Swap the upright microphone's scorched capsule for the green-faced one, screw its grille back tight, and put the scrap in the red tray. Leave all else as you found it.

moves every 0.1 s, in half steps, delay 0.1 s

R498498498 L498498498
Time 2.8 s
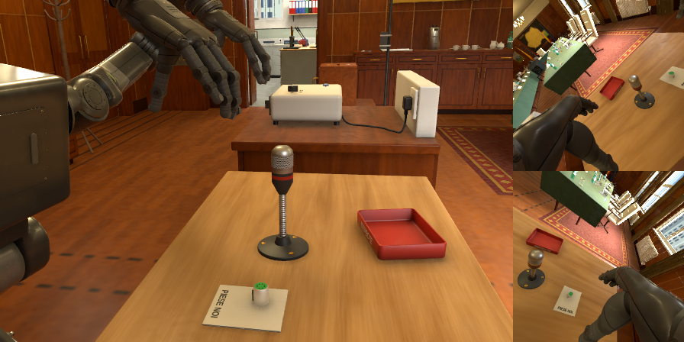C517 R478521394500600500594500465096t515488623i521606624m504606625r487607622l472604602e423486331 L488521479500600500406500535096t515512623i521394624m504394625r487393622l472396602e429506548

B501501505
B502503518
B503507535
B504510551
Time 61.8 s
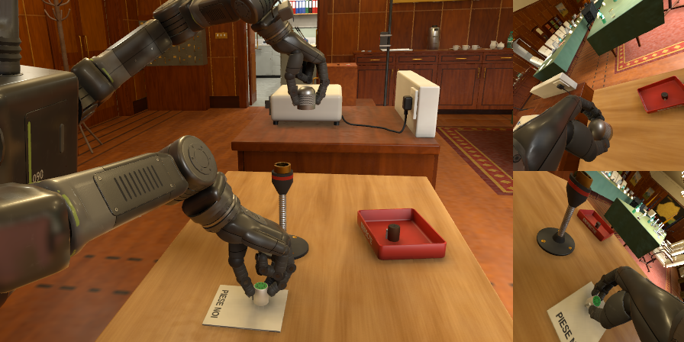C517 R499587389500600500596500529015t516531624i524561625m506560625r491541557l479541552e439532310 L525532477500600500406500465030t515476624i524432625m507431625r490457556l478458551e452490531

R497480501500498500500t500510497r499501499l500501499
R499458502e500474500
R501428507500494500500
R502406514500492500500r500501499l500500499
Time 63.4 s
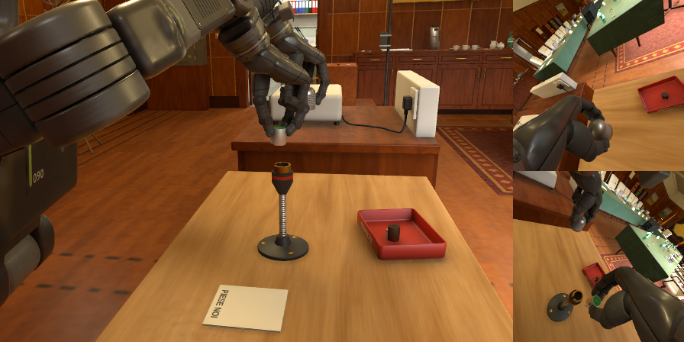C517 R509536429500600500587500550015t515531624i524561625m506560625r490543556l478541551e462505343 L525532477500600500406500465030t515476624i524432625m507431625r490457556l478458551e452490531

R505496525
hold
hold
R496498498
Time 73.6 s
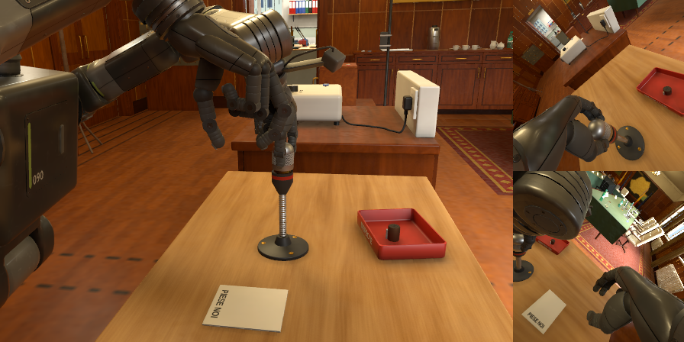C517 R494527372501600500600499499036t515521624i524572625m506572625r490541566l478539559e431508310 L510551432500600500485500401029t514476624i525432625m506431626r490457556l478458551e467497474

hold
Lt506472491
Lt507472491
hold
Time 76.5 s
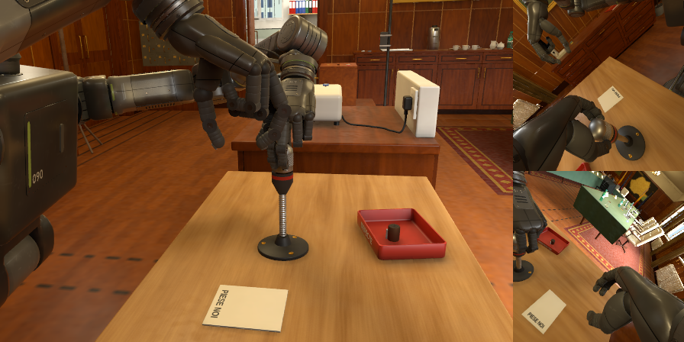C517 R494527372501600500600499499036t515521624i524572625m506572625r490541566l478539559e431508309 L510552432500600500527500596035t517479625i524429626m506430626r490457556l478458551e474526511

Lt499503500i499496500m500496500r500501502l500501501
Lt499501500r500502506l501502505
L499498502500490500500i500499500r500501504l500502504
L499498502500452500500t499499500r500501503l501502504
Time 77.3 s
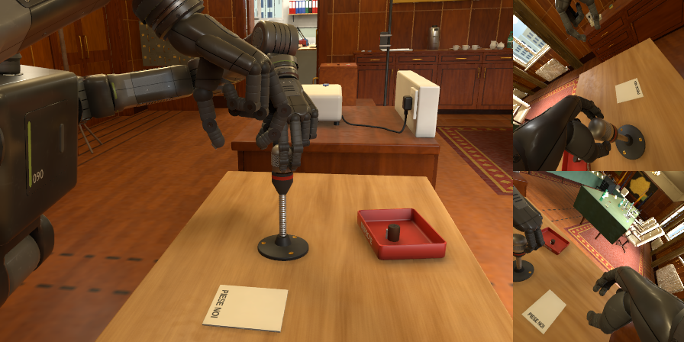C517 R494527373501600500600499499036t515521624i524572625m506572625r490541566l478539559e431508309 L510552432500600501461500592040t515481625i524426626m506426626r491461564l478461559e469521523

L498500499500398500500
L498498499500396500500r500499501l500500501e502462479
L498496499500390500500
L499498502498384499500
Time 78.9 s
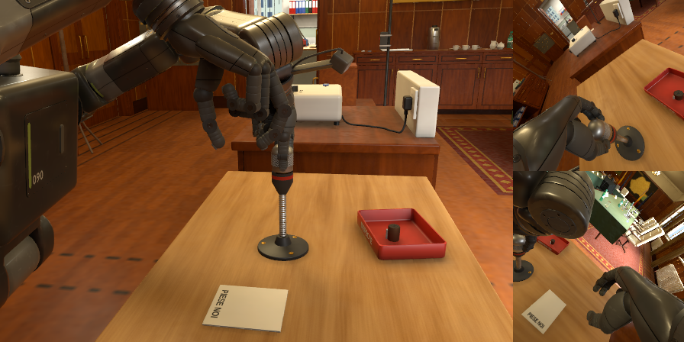C517 R494527372501600500600499499036t515521624i524572625m506572625r490541566l478539559e431508310 L510551432500600500493500400033t515478625i524431626m507430626r491460566l478461560e467497473

L497498501500510500500t503462485i497517494m499517492r500500497l501500497
L496498503500526500500t505455479i497521493m499521491r500500497l501499497e503500520
L496496503500564500500m499521491r500500497l501499497e509502552
L498496504500598500500t503456479i498523492m499522490r500500497e496472568
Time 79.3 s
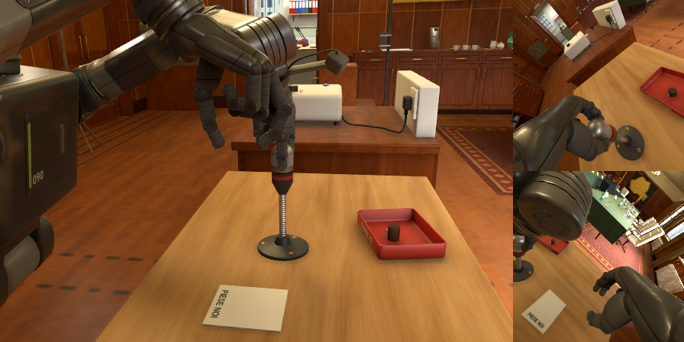C517 R494527372501600500600499499036t515521624i524572625m506572625r490541566l478539559e431508309 L510552432500600500473500404029t518475624i523431625m505431625r490460562l479460556e468497478

L497496505500616500500t502458480r500500497l500500498e485456585
L497496505500620500500t501461483i497521493m501520492r500500497l500500498
L497496505500620500500t499465486i497517495m502517493l500500498
L499496506500620500500t498471490i497514496m501514495r500499498l500499498
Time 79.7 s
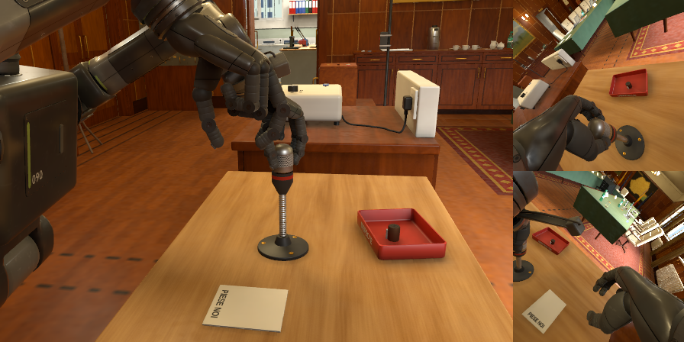C517 R494527372501600500600499499036t515521624i524572625m506572625r490541566l478539559e431508309 L510552432499600500412500453028t517475624i524432625m505431625r490460559l479460553e466492496

L499496506498620499500t498474492i498512497m501512496l500499498
L499496506498618499500t497477493i498511497m500511496r500499498
L500496504498616499500t497479494i498509498m500510497r499499499l500499499e493550596
L500496504500610500500r499499499
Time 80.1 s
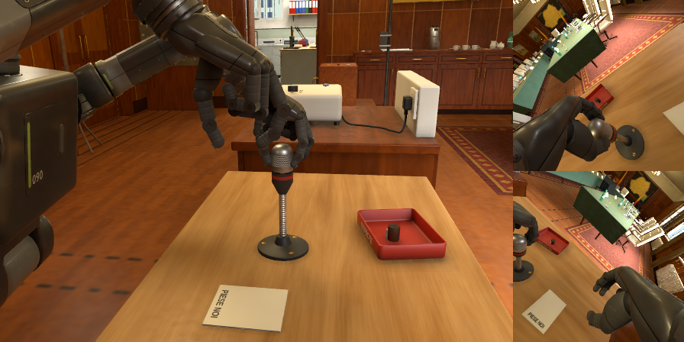C517 R494527372501600500600499499036t515521624i524572625m506572625r490541566l478539559e431508309 L509552432499600500405499531030t516476625i525432625m506431625r490459557l478459551e465500517

L500496504498606499500t499473491i498512496m500513495r499498499
L500496504498602499500t501468489i497516496m500516494
L502496505498600499500t501466487i497517495m500517493e518578514
L503496504498602499500t502464486i497518495m499518493e530600486
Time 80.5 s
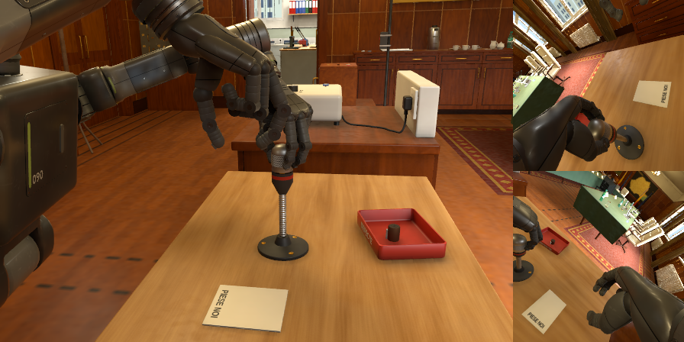C517 R494527372501600500600499499036t515521624i524572625m506572625r490541566l478539559e431508309 L509552432499600501448499585029t515476624i524432625m506431625r490457556l478458551e467512524

L503496504498606499500i497517494e535602459
L503496504498612499500t501465487m500517494
L501496503498600499500t500478494i498510497m501510496
L501496503498560499500t499497500i500502500m500502500
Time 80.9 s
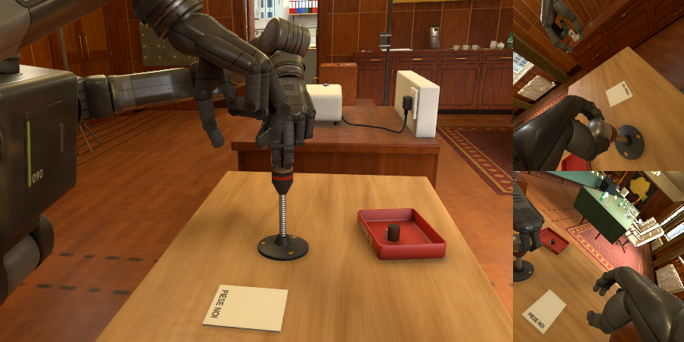C517 R494527372501600500600499499036t515521624i524572625m506572625r490541566l478539559e431508309 L509552432500600500517500599029t516476624i524432625m506431626r490457556l478458551e473527514

L501496503500524500500t500501500i501500500m499500500
Lt499501500i500499500m500499500
Lt499502500i500499500m500498500
L499498502t499502500i499498500m500498500
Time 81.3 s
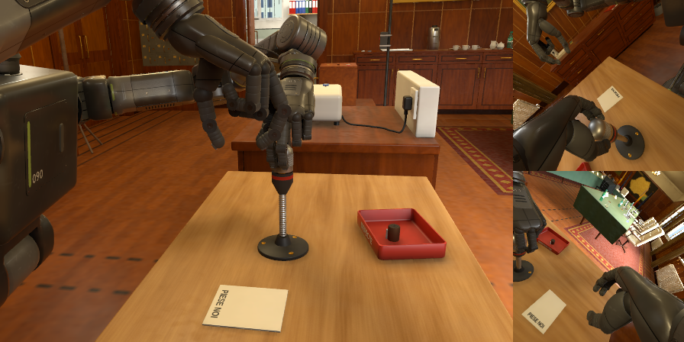C517 R494527372501600500600499499036t515521624i524572625m506572625r490541566l478539559e431508309 L510551432500600500527500596035t516479625i525429626m506428626r490457556l478458551e474527511

Lt500504499i499496499m500496499r500501502l500501502
Lt500502499m501498499r500501504l500501503
L497498501498498499500i500498500r501503505l501502505
L496498503500464500500r500501506l500501503
L498498504500422500500t500499500i500501500l500500503
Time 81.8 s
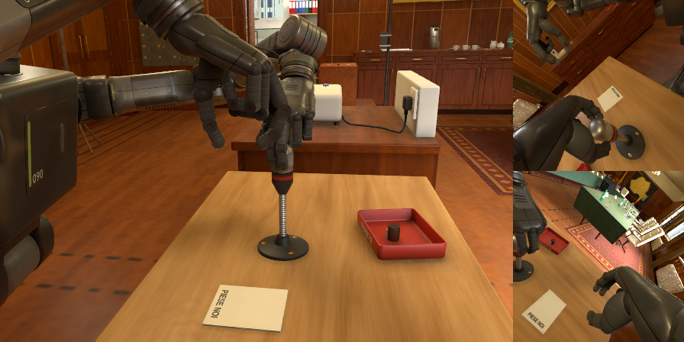C517 R494527372501600500600499499036t515521624i524572625m506572625r490541566l478539559e431508309 L510551432500600500525500597040t515481624i524425625m506426625r490460561l478460555e473527513

L498496504500396500500r500499503l500500502
L496496503498394499500r500500502e478464551
L497496501498394499500l501500501
L498498499498394499500r500501501l501500501
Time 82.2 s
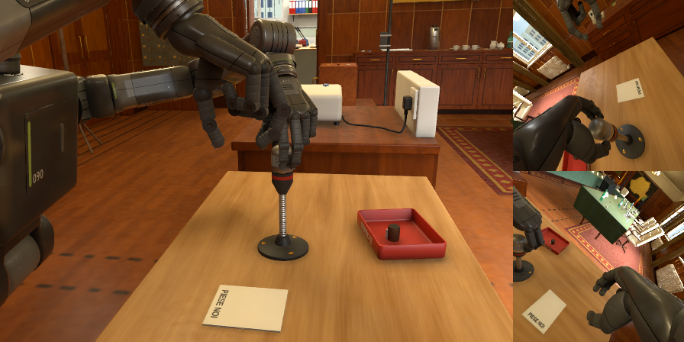C517 R494527372501600500600499499036t515521624i524572625m506572625r490541566l478539559e431509309 L510551433500600501458499591039t515480624i524426625m506426625r490459565l478460558e469521524

L498496499498394499500
L496498500500390500500r500500501l500501501
L497498501500386500500
L500498500498382499500
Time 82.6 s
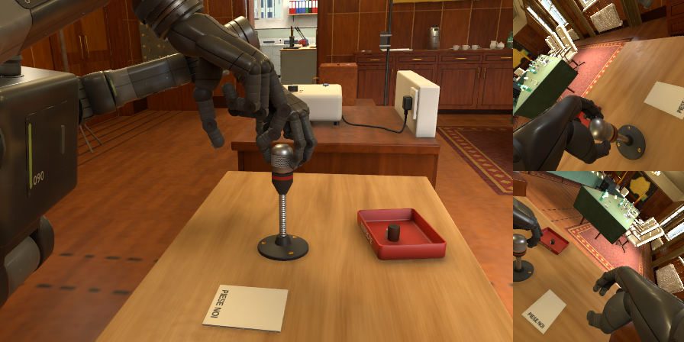C517 R494527372501600500600499499036t515521624i524572625m506572625r490541566l478539559e431509309 L510551432500600501408499539039t515480624i524426625m506426625r490460566l478461559e470511517

L500498500498380499500
L497498501500378500500e510458390
L496498503502378501500e490430384
L496496503502378501500e474418381
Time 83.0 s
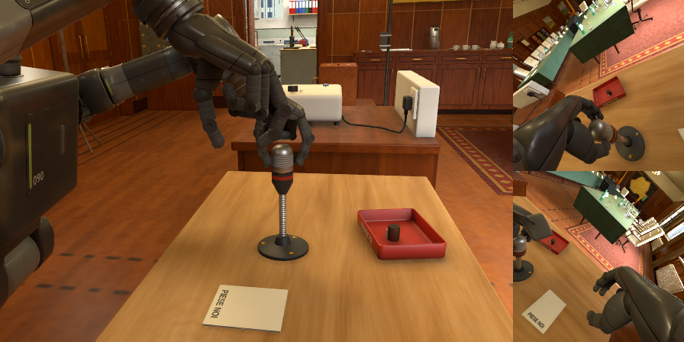C517 R494527372501600500600499499036t515521624i524572625m506572625r490541566l478539559e431508309 L510552432500600499409500458039t515480624i524426625m506426625r490460566l478461559e471502497

L498494504500378500500e480452383
L499496502500380500500
L499500502500388500500t500498500i500502500m500503500e493512406
L499500502500426500500t500496500i500504500m500505500e488500437
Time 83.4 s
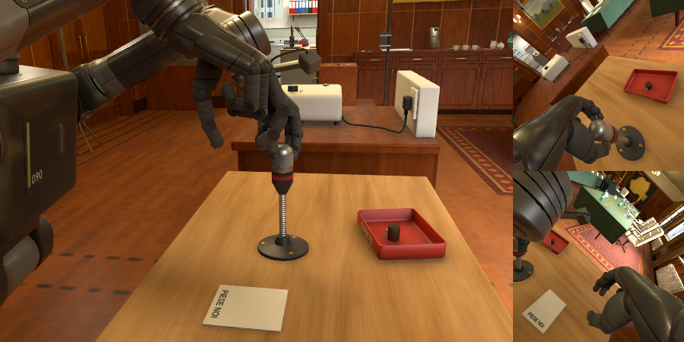C517 R494527372501600500600499499036t515521624i524572625m506572625r490541566l478539559e431508310 L510551432500600500470500405039t515480624i524426625m506426625r490460566l478461559e468498476

Lm500505500
R495496504500500500500 Lt500502500i500504500m500505500
Li500504500m500500499
L496500503500508500500t499500500i500499500m500501499
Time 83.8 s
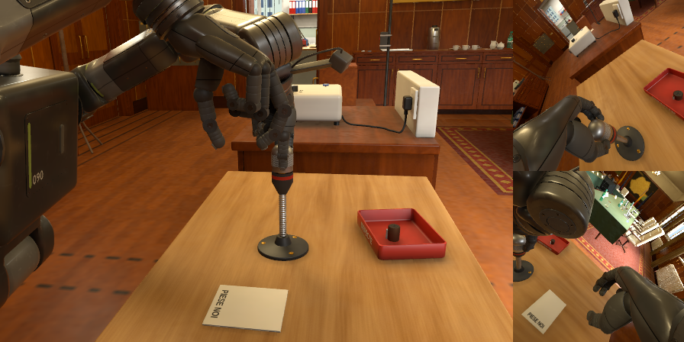C517 R494527372501600500600499499036t515521624i524572625m506572625r490541566l478539559e431508310 L510551432500600500492500400034t516480624i524431625m507430626r490460566l478461559e467497473

L497500501500520500500t501482496i499506498m499508497r500500498l501500499e505504512
L497498501500556500500t502468491i498513496m499515495r500500497l501500497e514510543
R497496501 L499498502500592500500t502472492r500500497e501482568
L498496504500614500500t502470490i498515496m500516494r500500497l501500497e487458581
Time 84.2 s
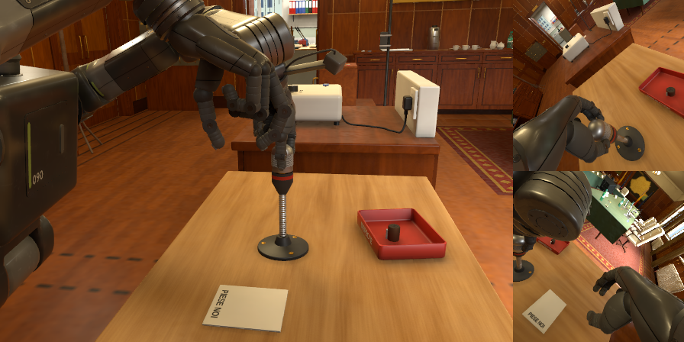C517 R494527372500600501600500499036t515521624i524572625m506572625r490541566l478539559e431508310 L510552432500600500467500406030t516476624i524432625m506431625r490460564l479461557e468496481

L495498504500618500500t502466487i498517495m500518493r500500497
L498498504500618500500t503461484i497518494m499519492r500500497l500499498
L498498504500618500500t503458481i497520493m499521491r500500497l500500498
L498498504500618500500l500500498
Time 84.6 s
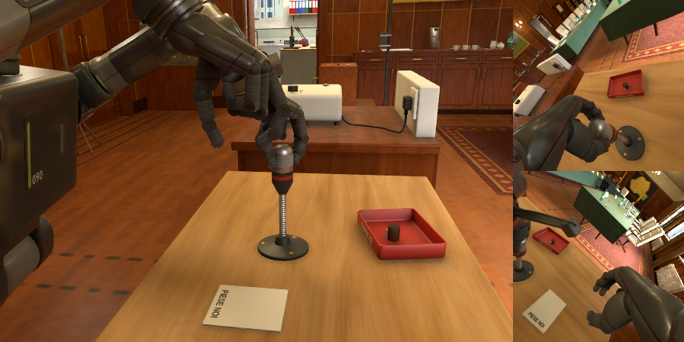C517 R494527372500600501600500499036t515521624i524572625m506572625r490541566l478539559e431508310 L510552432500600500409500459029t517476624i524432625m505431625r490460560l479460554e466493501

L498498504500616500500r500499497l500499498
L500498504499614502500t502460482e494548594
L500498504497610501500t501463485i497519494m500520492l500499499
L500498504497604501500t500465486i497517494m500519492r500499499l500499499
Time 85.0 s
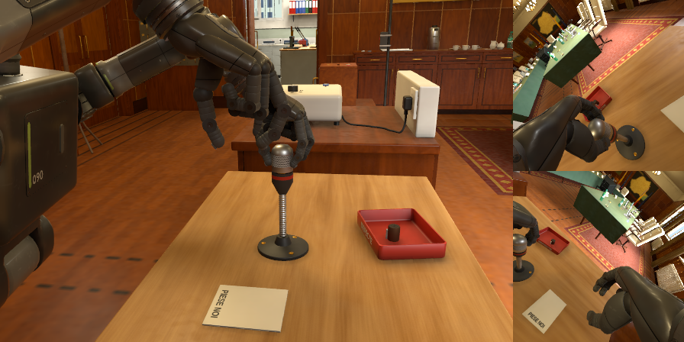C517 R494527372500600500600500499036t515521624i524572625m506572625r490541566l478539559e431508309 L509552432500600501407499537029t517476624i524432625m506431625r490459557l479459552e465502519

L500498504498600499500t500468488i497516495m499517493
L501498503500600500500t500470489i498515496m499517494r499499499
L501498503499600502500t499471490i498514496m499516494r499499499e527594492
L503498504499604502500t499472490r500499499e536610465
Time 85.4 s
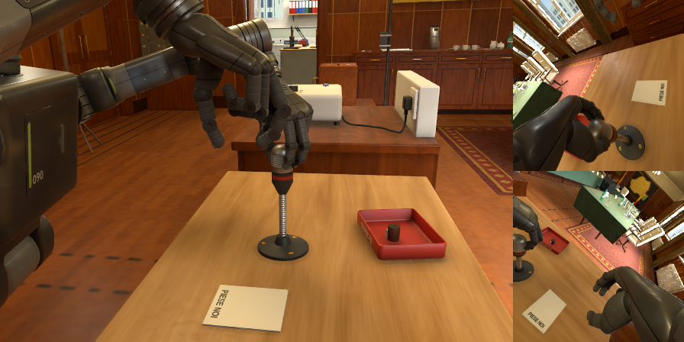C517 R494527372500600500600500499036t515521624i524572625m506572625r490541566l478539559e431508309 L509551432501600501453499588029t517476624i524432625m506431625r490458557l478458551e468516524

L502498505499610502500i498513496m500515494r500499499
L503498504499604502500t499480494i499509497m500511496
L501498503499568502500t499494499i500503499m500504499
Lt500501500i499500500m499500500r500501500
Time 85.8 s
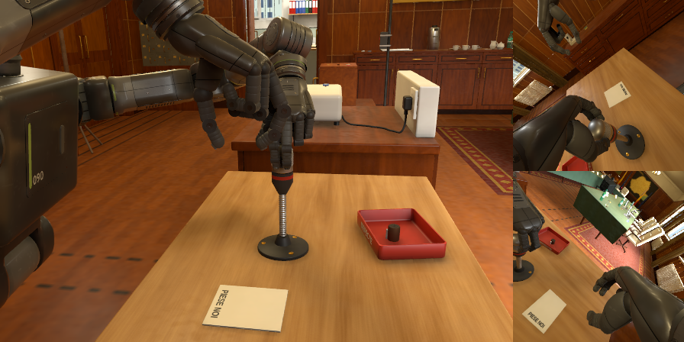C517 R494527372500600500600500499036t515521624i524572625m506572625r490541566l478539559e431508309 L510552432501600500521500598030t517476624i525431625m506431625r490457556l478458551e474527513

L501498503499506502500t499501500i499499500m500499500
Lt499501500i500499500m500498500
L499498502t499502500i500498500m500498500
Lt499505500i500496500m500496500r500500502l500501501
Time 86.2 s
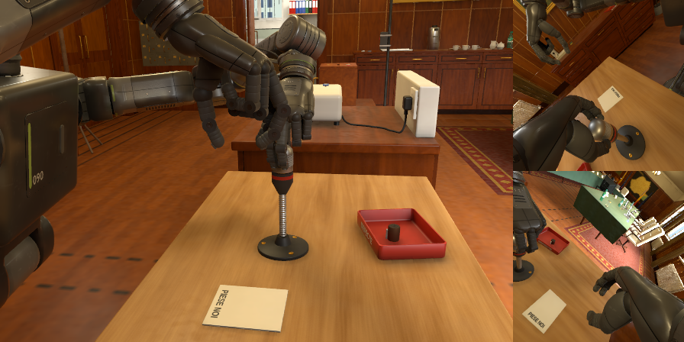C517 R494527372500600500600500499036t515521624i524572625m506572625r490541566l478539559e431508309 L510551432501600500527500596035t517479624i524429625m506428625r490458556l478458551e474527512

Lt499503500i499496500r500499504l500502504
L497498501500472500500t499501500m501499500r500501504l500501503
L498498504502430501500t499499500i500501500l501501505
L497496505500400500500r500502504l501501504
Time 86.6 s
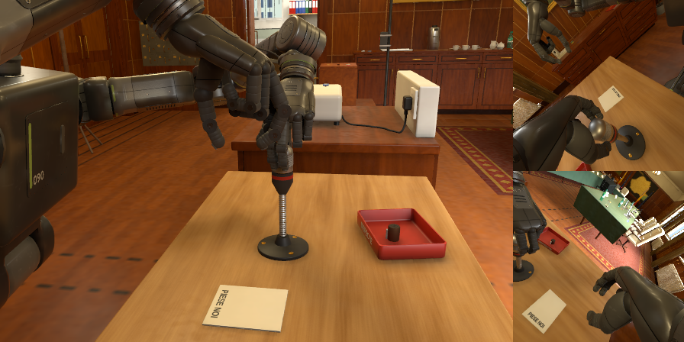C517 R494527372500600500600500499036t515521624i524572625m506572625r490541566l478539559e431508309 L510552432500600500515500599041t516482624i524425625m506425625r490459560l478460554e473527516

L496496503498392499500l501501504e474460554
L496498500498392499500t500499500r500501503l500500502
L498498499498394499500r500500502
L497500501499396502500r500500502l500500501
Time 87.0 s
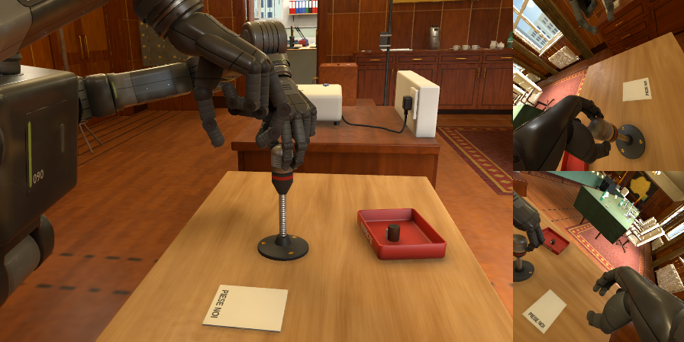C517 R494527372500600500600500499036t515521624i524572625m506572625r490541566l478539559e431508309 L510551432500600501445500584039t515481624i524426625m507426625r490461564l479461559e468518524

L500498500499392502500e508462463
L500496500500386500500r500499501
L498496499499382497500
L497496501501380498500
